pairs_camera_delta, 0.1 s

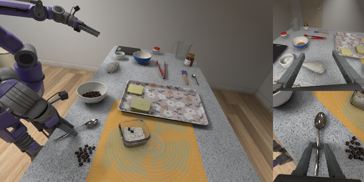R -259 157 617, 29 58 76, 62 50 -61, 32. L -249 -361 965, 88 37 29, 9 47 -88, 80. Camera 523, 10 -82 -57

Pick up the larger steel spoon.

R: position x=+0 y=+0 z=+0 rotation rx=+0.0 ry=+0.0 rz=+0.0 grip=-32
